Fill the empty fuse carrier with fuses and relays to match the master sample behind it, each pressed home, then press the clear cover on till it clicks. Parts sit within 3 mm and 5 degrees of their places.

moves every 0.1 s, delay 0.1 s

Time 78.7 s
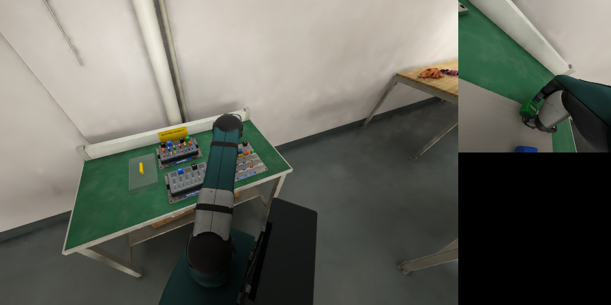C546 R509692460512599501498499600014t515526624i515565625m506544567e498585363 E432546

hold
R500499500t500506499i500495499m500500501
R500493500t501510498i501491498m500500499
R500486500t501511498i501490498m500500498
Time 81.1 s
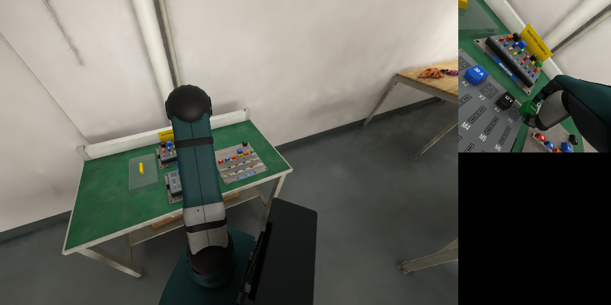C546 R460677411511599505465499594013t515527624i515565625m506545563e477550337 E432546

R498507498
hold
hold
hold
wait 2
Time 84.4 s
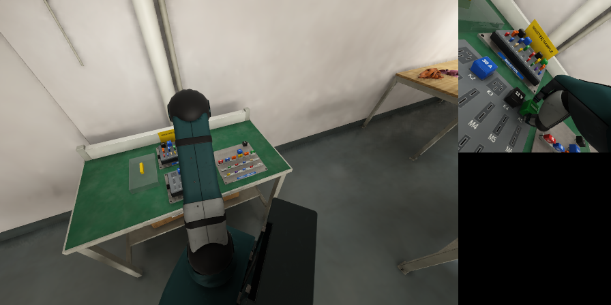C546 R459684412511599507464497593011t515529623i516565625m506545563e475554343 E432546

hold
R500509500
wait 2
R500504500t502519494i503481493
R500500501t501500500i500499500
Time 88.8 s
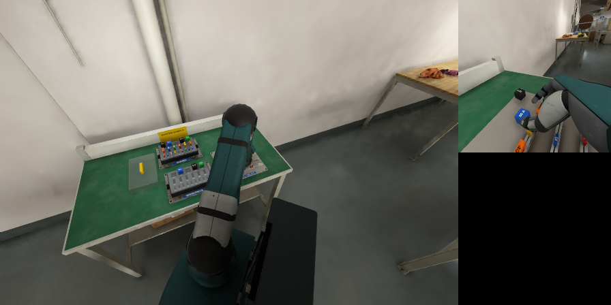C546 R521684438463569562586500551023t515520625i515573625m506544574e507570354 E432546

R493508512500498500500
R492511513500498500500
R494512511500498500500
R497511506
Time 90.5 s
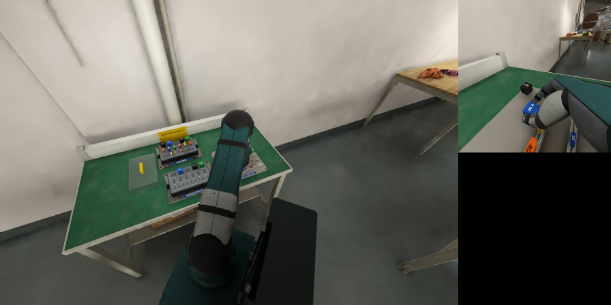C546 R517692443461569561584500554013t515528625i515568625m506544574e506577358 E432546

Ri501490498m500500497
Rm500500497
Rm500500497
Rm500500497
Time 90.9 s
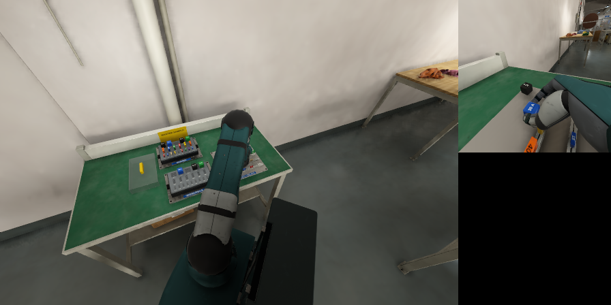C546 R517692443461569561584500554012t515529624i515568625m506544569e506577358 E432546

Rm500500497
hold
R499498501m500500497
R498495503
R495495508500499500500m500500497
R491498514500498500500
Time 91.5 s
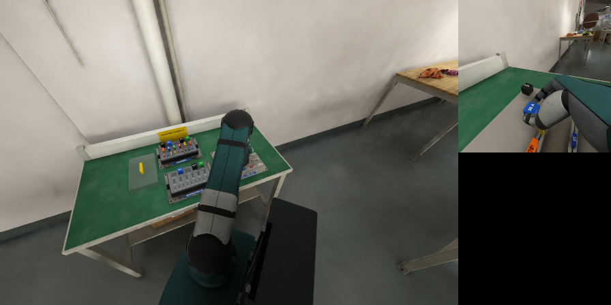C546 R517690445461569561584500554012t515529624i515568625m506544565e505577358 E432546

R492502513500498500500
R496504507
R499504502
hold
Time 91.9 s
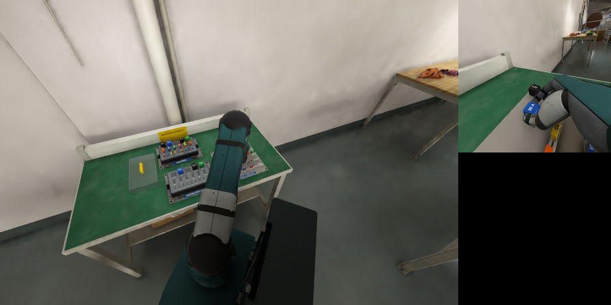C546 R514691449460569560583500556012t515529624i515568625m506544563e504579360 E432546

hold
hold
Rt501505499i501495499
Rt501500500i500499500
Rt500498500i500502500
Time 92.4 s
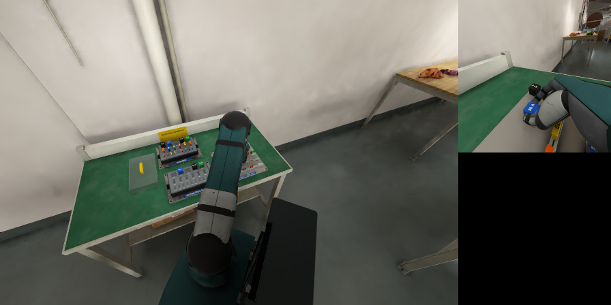C546 R514692449460569560583500556013t515528624i515568625m506544563e504579360 E432546

Rt500496500i500504500
Rt500493500i500506500m500500503
Rt500493500m500500506
Rt500496500i500502500m500499507
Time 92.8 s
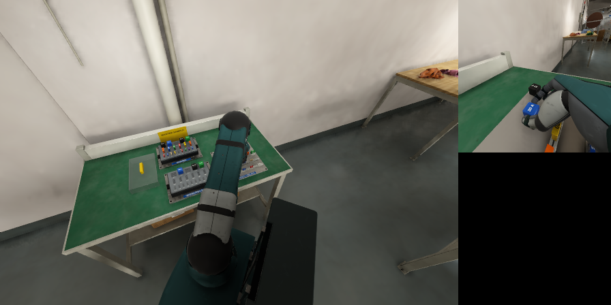C546 R514692449460569560583500556022t515522624i515574626m506544566e504579360 E432546

Rm500500506
Ri500499500m500500505
hold
hold
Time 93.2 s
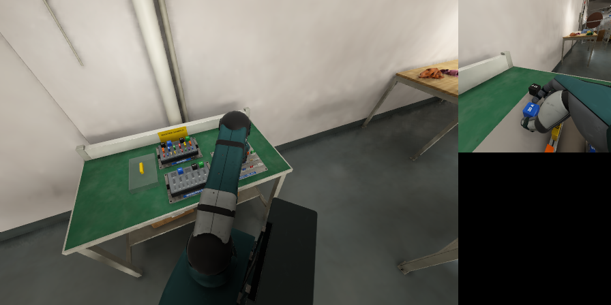C546 R514692449460569560583500556023t515521624i515573626m506544573e504579360 E432546

Rm500500501
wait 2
R499488500
R500475501499499499500
R506467507497496493500
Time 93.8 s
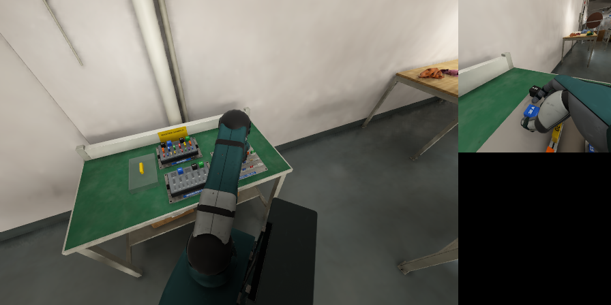C546 R514686449460570559583500556023t515521624i515573626m506543574e504575358 E432546

R512467515495492486500
R511477516492487481500
R507488512490483478500
R504494510490482477500
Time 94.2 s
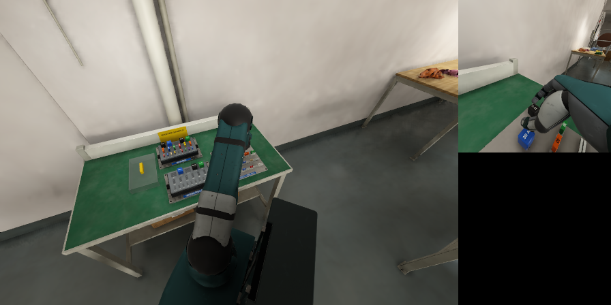C546 R519677454471585544568486572023t515521624i515573626m506543574e504570354 E432546

R503497508490481477500
R502499507490480478500
R501499507490480478500
R501499507491479478500
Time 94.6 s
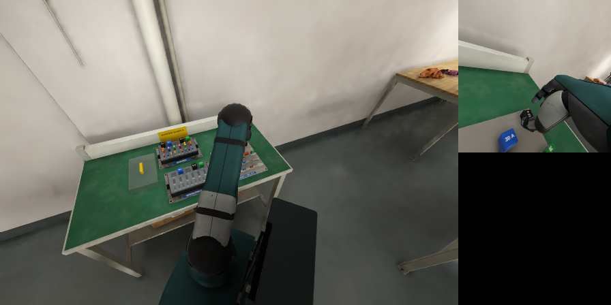C546 R520676457492597524537480591023t515521624i515573626m506543574e503571355 E432546

R502499507491479479500
R502500507491479479500
R501500506491478480500
R501501505492479481500
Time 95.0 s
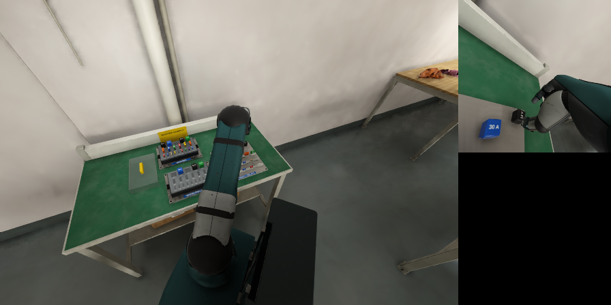C546 R522676460518598512500488599023t515521624i515573626m506543574e503573357 E432546

R501503505493480483500
R503510506494484486500
R505516507496489491500
R505518506498495495500
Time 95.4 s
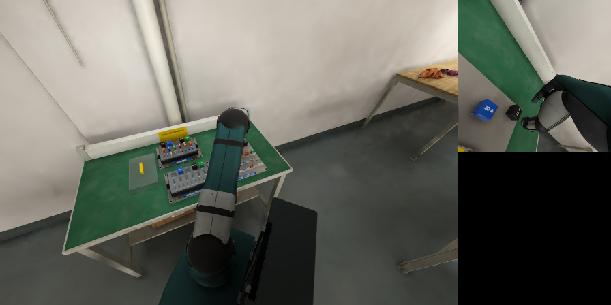C546 R524680462536593510475499597023t515521624i515573626m506543574e503579360 E432546

R504515504
R502508502
hold
hold
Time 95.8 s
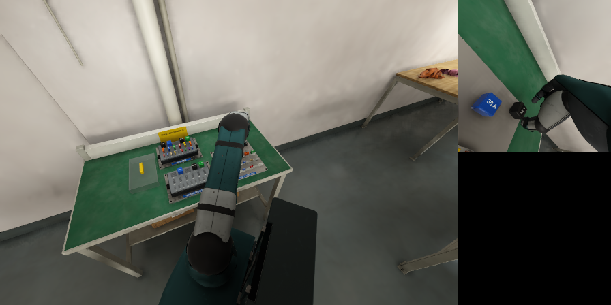C546 R526684463537592510473500596023t515521624i515573626m506543574e503583361 E432546

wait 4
R500505499500499499500
R499511499500498498500
R499513499
R500512499
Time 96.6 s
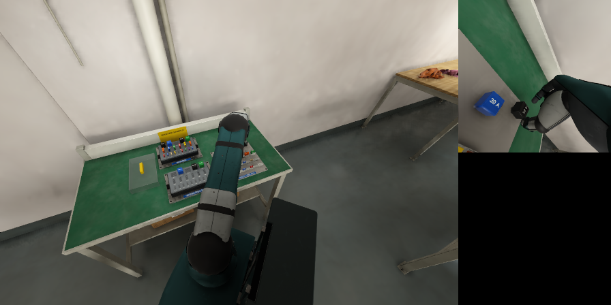C546 R525687463538592511472501596023t515521624i515573626m506543574e503585362 E432546

R500509499
R500507500
hold
hold
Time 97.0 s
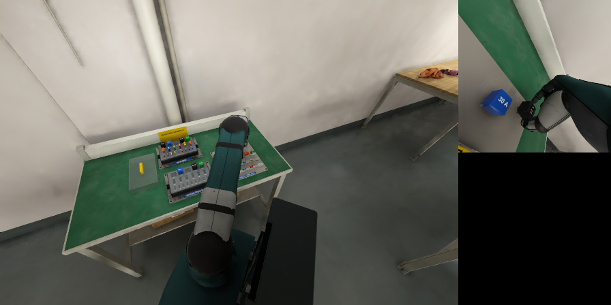C546 R526691463538592511472501596023t515521624i515573626m506543574e503587363 E432546

Rt500505500i500494500
hold
Ri500494500
Rt500504500i500494500
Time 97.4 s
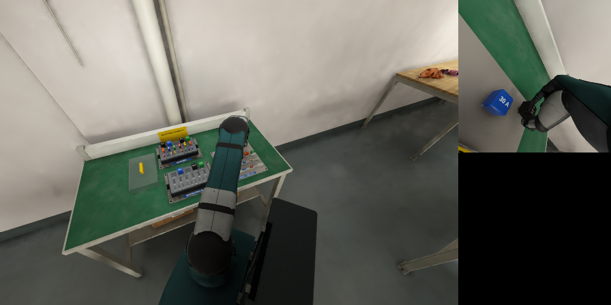C546 R526691463538592511472500596016t515525624i515569626m506543574e503587363 E432546

Rt500504500i500494500
Rt500501500i500496500
Rt500503499i501496498
Rt500507498i501492497m500500498
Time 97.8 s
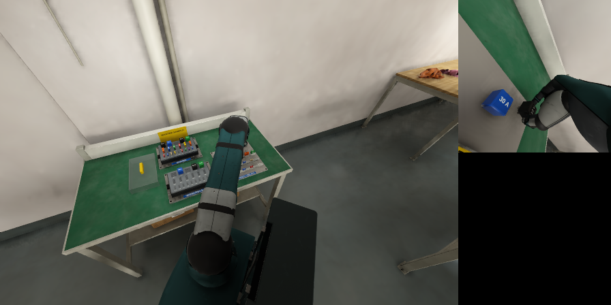C546 R525691463538592511472500596014t515525625i515566626m506543574e503587363 E432546

Rt501511497i502490497m500500497
Ri501491498
Ri501491498m500500497
Rm500500497
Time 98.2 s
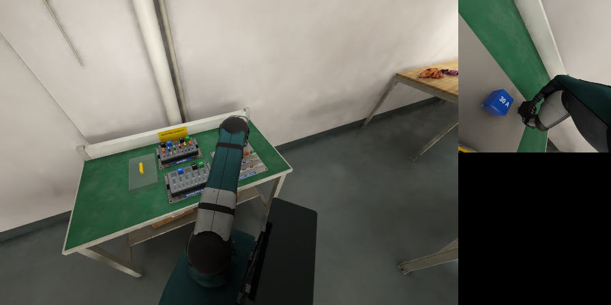C546 R526691463538592511472500596012t515527624i516565625m507544571e503587363 E432546

Ri501490497m500500497
Rt500508498i501491497m500500497
R501500500500505504500t500507499i501492498m500500497
R502501501499511509500t500506499i501494499m500500497
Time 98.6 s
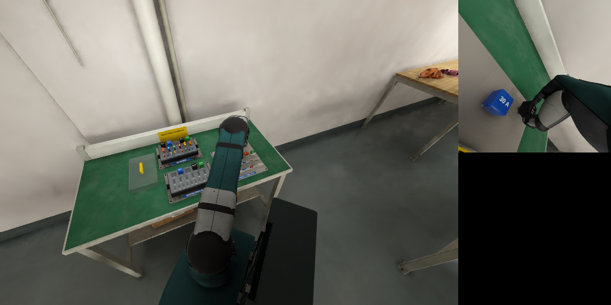C546 R526691463536593510475500597013t515526624i515565625m507544567e504587363 E432546

R502501501498515513500t500505499i501495499m500500497
R502501501498518515500m500501498
R503501501499522517500t501504499i500495499m500501500
R504501500501524518500t502504499i500496499m500500501
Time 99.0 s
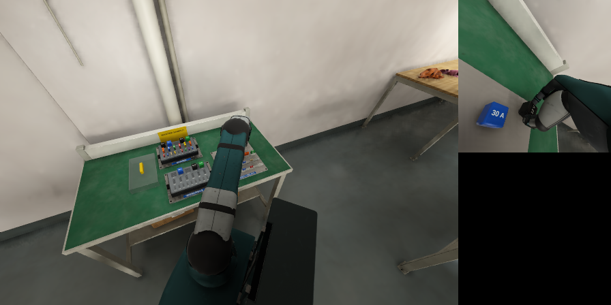C546 R526691463515599500502499600014t514526624i515565625m507544564e505589363 E432546

R504501499503526519500m500500502
R504501499504527519500
R503502498506527519500m500500502
R503502498509526518500i501496499
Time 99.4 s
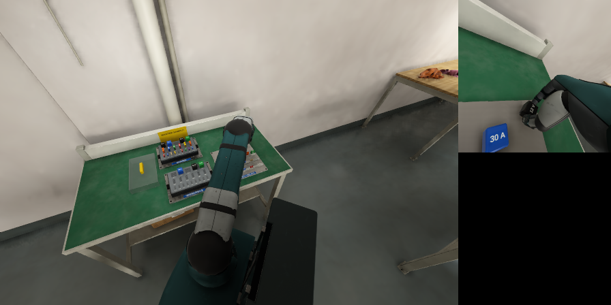C546 R526692463487599506542500591014t516526624i515565625m507544566e507589363 E432546

R503502497510524517500
R503502497511522516500t500503500
R502502497513520515500
R502503496513517513500m500500501
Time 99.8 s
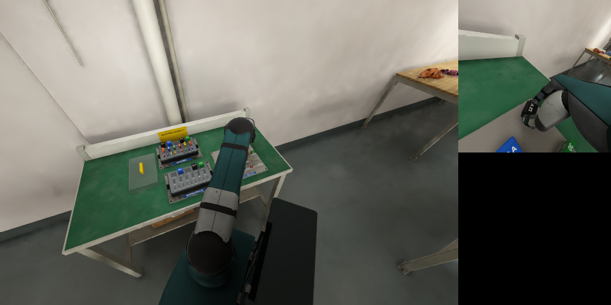C546 R526692463469590531570500571014t516526624i515565625m507544567e508586362 E432546

R501503496513514511500t500504499
R501503497513512510500
R501503498512510509500
R500502498510507507500t500503500i500498500
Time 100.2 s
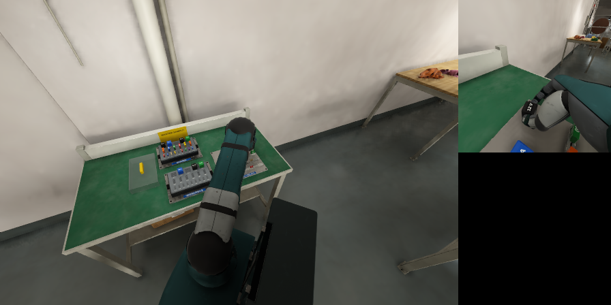C546 R527692462464577553582500557014t516526624i516565625m507544568e509587362 E432546

R500501499506504504500t500501500i500499500
R500500500502501501500t500499500i500501500
Rt500497500i500503500
Rt500495500i500505500
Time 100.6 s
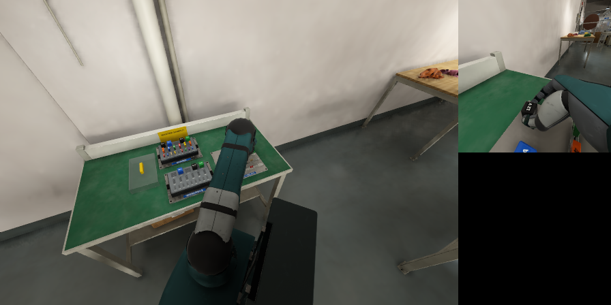C546 R527693462463573558584500554016t516524624i515567625m507544568e509587362 E432546

Rt500495500i500506500m500500502
Rt500497500
Rm499500505
hold
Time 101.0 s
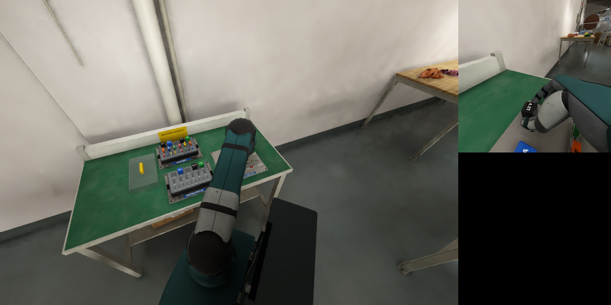C546 R527693462463573558584500554023t515520624i515572625m507544570e509587362 E432546

Rm500500504
Rm500500502
hold
R499499500
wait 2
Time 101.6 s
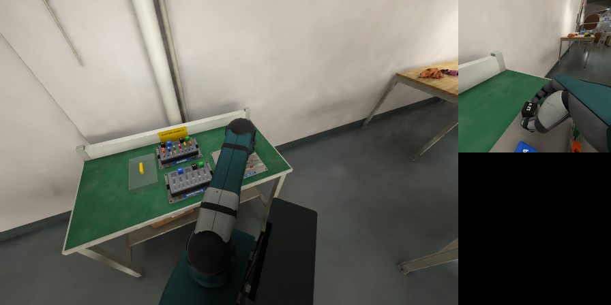C546 R527692462463573558584500554023t515520624i516573625m506544574e509587362 E432546

hold
R500491500500499499500
R500482500499497496500
R499485500497492490500
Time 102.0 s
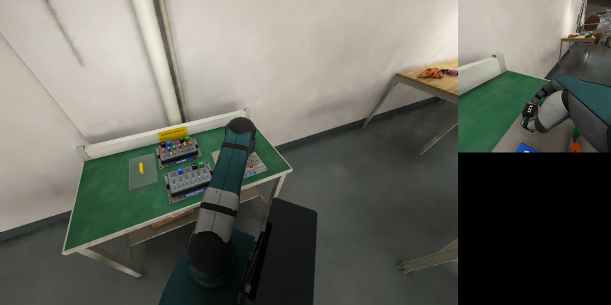C546 R527688462464574557583498555023t515520624i516573625m506544574e508584361 E432546

R498493501495487483500
R498497502494483478500
R498497502494482476500
R497496502494481476500
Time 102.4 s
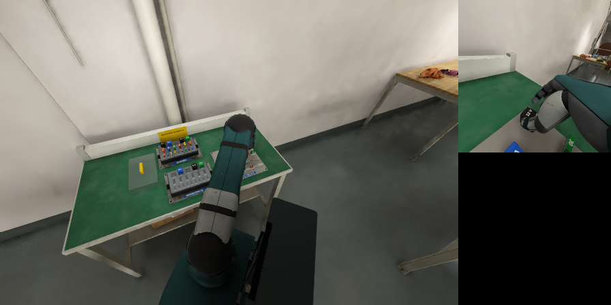C546 R527687462478587543564480574023t515520624i516573625m506544574e508582360 E432546

R496497502494481475500
R496498501494481475500
R497498501494481475500
R496498501494481475500
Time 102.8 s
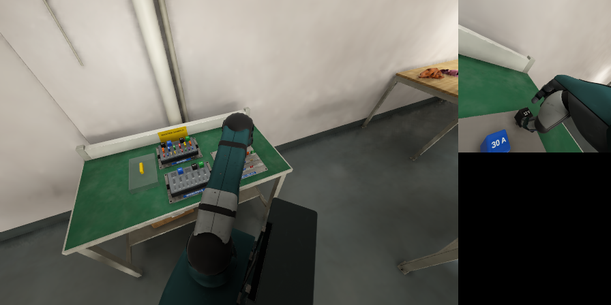C546 R526686463502595531529469591023t515520624i516573625m506544574e506581360 E432546

R495499501495481475500
R496499501495481475500
R497499500494481475500
R496499500495481475500
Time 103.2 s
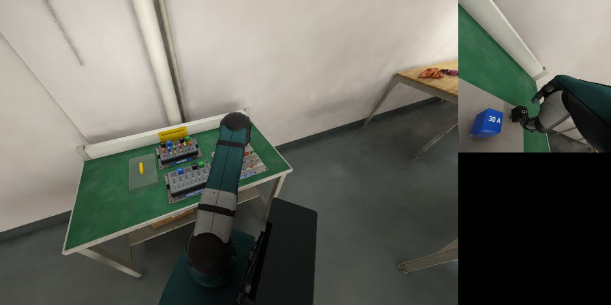C546 R526685463529591528490474596023t515520624i516573625m506544574e504581360 E432546

R496500499495481476500
R497500499495482477500
R498500499496484480500
R498500499497487484500
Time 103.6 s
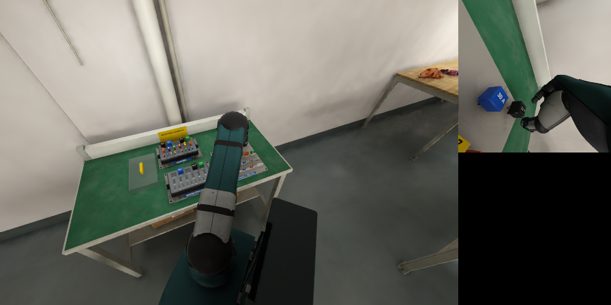C546 R525685463551579533458490590023t515520624i516573625m506544574e502580360 E432546

R498500499498490487500
R499500499498493491500
R500500500499496495500
R500500500500498498500
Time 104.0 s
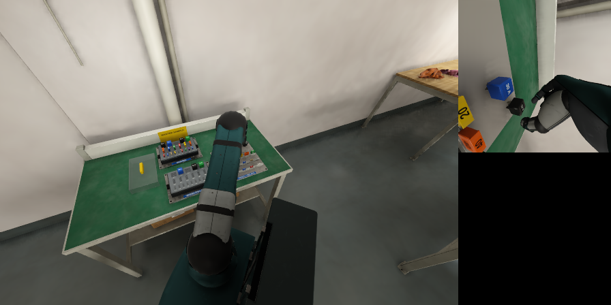C546 R525685463558572537447499585023t515520624i516573625m506544574e501580361 E432546

hold
R500500500500500500500
R500500500
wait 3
R500508501499500500500
R500516501
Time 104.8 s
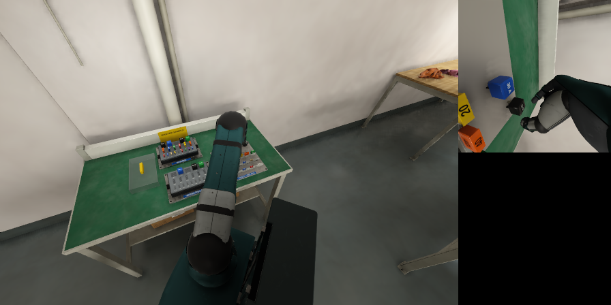C546 R525685463559572538446500584023t515520624i516573625m506544574e501581361 E432546

R500517501
R500512501
R500507499
hold
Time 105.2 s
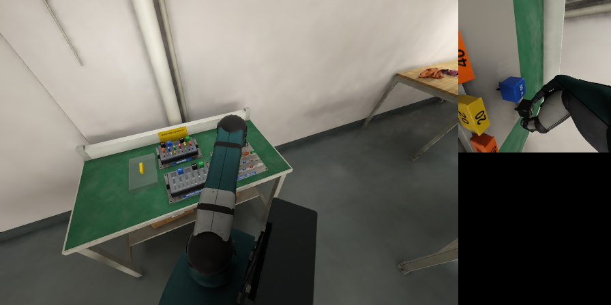C546 R525692463559572537446500584023t515520624i516573625m506544574e502585363 E432546

hold
Rt500505500i500495500
hold
Rt500505500
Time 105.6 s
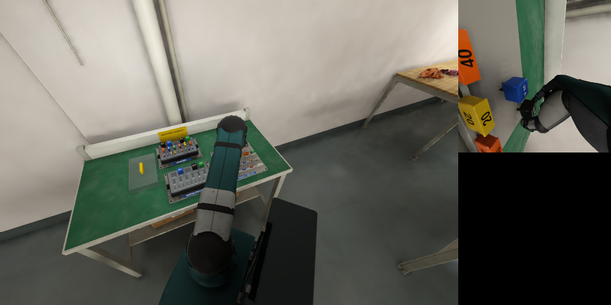C546 R525692463559572537446500584018t516523624i516570625m506544574e502585363 E432546

Rt500504500i500495500
Rt500504500i500495500
Rt500504500
Rt500501499i500498499
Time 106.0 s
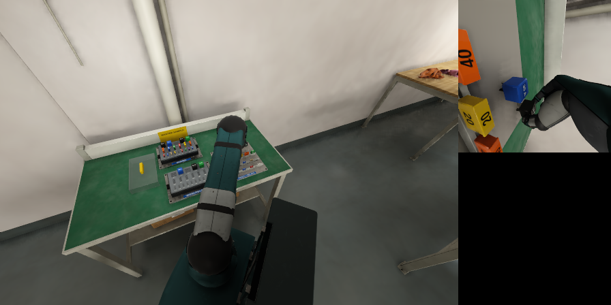C546 R525692463559572537446500584014t516526625i516567626m506544574e502585363 E432546

Rt500505498i500494498m500500499
Rt500509497i501491497m500500497
Rt500510498i501490498
Rm500500497
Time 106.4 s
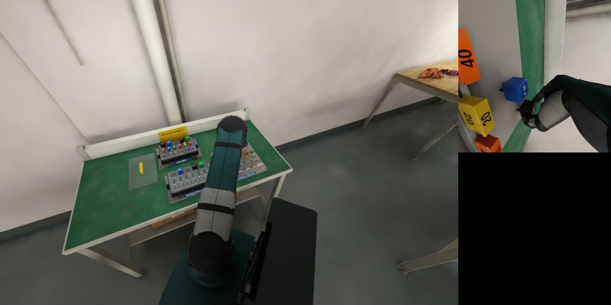C546 R525692463559572537446500584013t515527624i515565625m506544572e502585363 E432546

Ri501491498m500500497
Rm500500497
Rm500500497
hold
R500499500499501501500t501508498i501492498m500500497
R501499501497504505500t501507498i501494498m500500497
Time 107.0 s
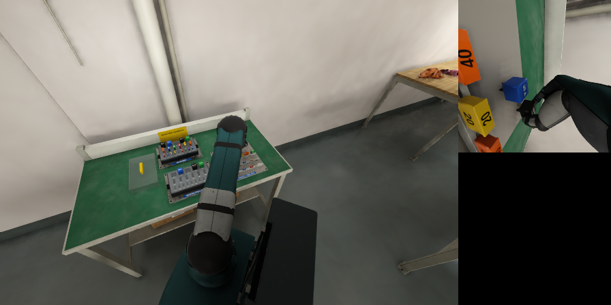C546 R525692463559572537446500584013t515527624i515565625m506544567e502585363 E432546

R501500502495507510500t501506499i501495499m500500497
R501500502493510513500t500505499m500501498
R502499502492513516500t500504499i500496499m500501500
R503499503493517518500m500500501
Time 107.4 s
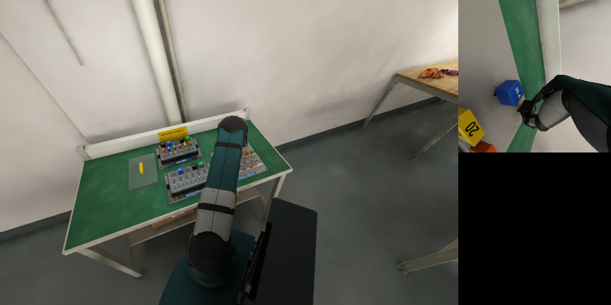C546 R525692463550583524457500590013t515527624i516566625m506544564e503586363 E432546

R503500503494519519500
R502500502495522520500t501503500i501496499m500499502
R503499502496525521500
R504500501499527521500m500500502
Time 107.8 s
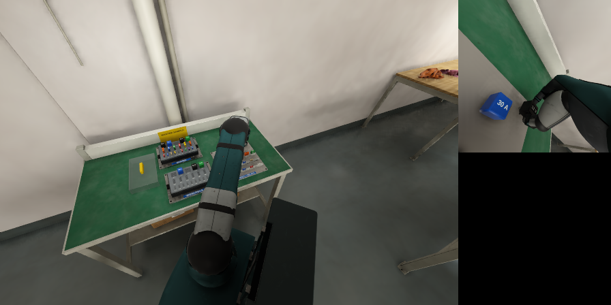C546 R526692463526596504488499599013t515526624i515566625m506544566e505589363 E432546

R504500500501528521500i500497499
R503500500503527519500
R503501500505525518500m500500501
R503501499505522515500
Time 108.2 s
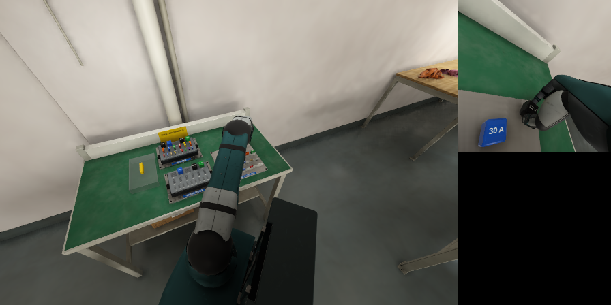C546 R526692463496600502529500596014t515526624i515566625m506544567e507590363 E432546

R502501498505518512500
R501501499504511507500
R501500500501502501500
R500500500497493495500
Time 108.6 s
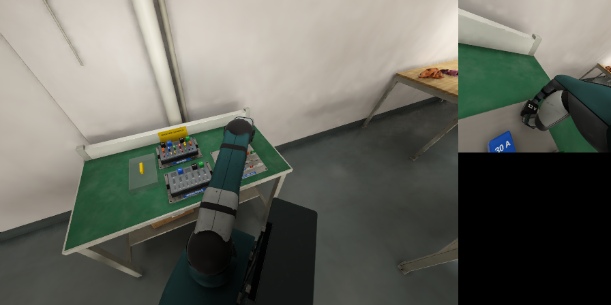C546 R526692463482598510549500587013t515526624i515566625m507544567e507589363 E432546

R499500501496487491500
R498500501497490493500
hold
hold
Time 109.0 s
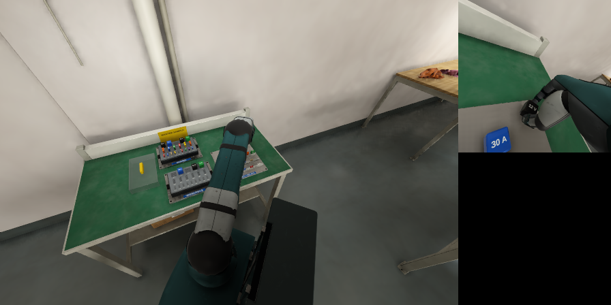C546 R526692463490599504537500593014t516526624i515566625m507544568e507590363 E432546

R500492500t500505499i501496500
R500484500t500509498i501492499m500500499
R500475500t500510498i501490498m500501498
R498468499500499500500t500511497i501489497m500500497
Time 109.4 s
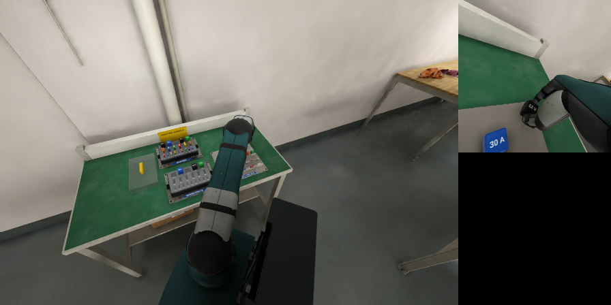C546 R526688463490599504537500593013t516527624i515566625m507544567e507585362 E432546

R490465494
R480466487500497500500i502489497m500501497
R469475480500496500500m500501498
R461485475499495500500
